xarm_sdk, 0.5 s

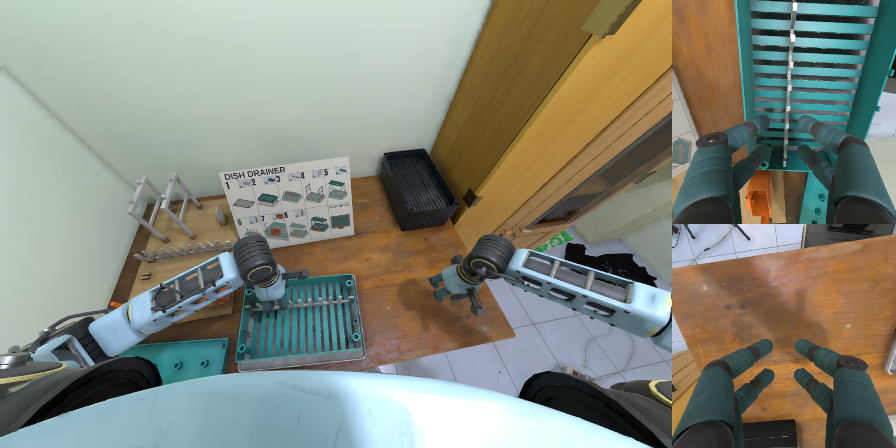R 334 -300 130, 0 0 -100, -9 100 0, 22, tips 19 -19 131, 19 19 131, -19 19 131, -19 -19 131. L 307 160 153, 1 0 -100, -99 -16 -1, 28, tips 19 22 131, 19 -22 131, -19 -22 131, -19 22 131. Base. Camera 124 1 755, 57 2 -82, 3 -100 0
right.set_servo_cartesian([333.8, -299.6, 130.1, 180.0, 0.1, -175.0])
right.set_gripper_position(166)
right.move_thumb(18.6, -19.0, 131.1)
right.move_index(18.6, 18.9, 130.9)
right.move_middle(-18.6, 19.2, 130.9)
right.move_ring(-18.6, -18.9, 130.8)
left.set_servo_cartesian([306.7, 160.1, 153.1, -179.3, 0.2, -81.0])
left.set_gripper_position(215)
left.move_thumb(18.5, 22.2, 131.2)
left.move_index(18.6, -22.2, 130.9)
left.move_middle(-18.6, -22.5, 131.3)
left.move_ring(-18.6, 22.4, 131.1)
base.move(0.0, 0.0, 0.0)

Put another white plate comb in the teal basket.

right.set_servo_cartesian([333.6, -299.1, 130.4, 180.1, 0.1, -175.0])
right.set_gripper_position(167)
right.move_thumb(18.6, -19.0, 130.3)
right.move_index(18.6, 19.6, 130.9)
right.move_middle(-18.6, 19.4, 130.9)
right.move_ring(-18.6, -19.7, 130.8)
left.set_servo_cartesian([305.9, 226.7, 141.4, -179.4, 0.6, -78.4])
left.set_gripper_position(216)
left.move_thumb(18.5, 22.4, 131.3)
left.move_index(18.6, -22.4, 130.8)
left.move_middle(-18.6, -22.3, 131.5)
left.move_ring(-18.6, 22.5, 131.0)
base.move(0.0, -0.1, 0.0)
